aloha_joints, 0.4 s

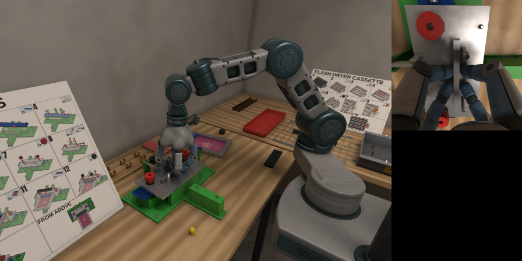R joints 55 -98 34 80 0 65 -92, 485 173 92, 0 0 -100, -70 71 0, 23, tips 0 -20 158, 22 0 157, 0 21 157, -21 0 157. Torso joints 584. Base. Camera 78 683 551, 50 -75 -44, -82 -57 5
[0.964, -1.715, 0.602, 1.402, -0.005, 1.140, -1.597, 0.14, 0.000, -0.020, 0.158, 0.022, 0.000, 0.157, 0.000, 0.021, 0.157, -0.021, 0.000, 0.157, 0.584, 0.000, 0.000, 0.000]

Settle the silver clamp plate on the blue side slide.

[0.963, -1.713, 0.603, 1.401, -0.005, 1.141, -1.598, 0.00, 0.000, -0.006, 0.152, 0.004, 0.000, 0.150, 0.000, 0.004, 0.150, -0.004, 0.000, 0.150, 0.584, 0.000, 0.000, 0.000]
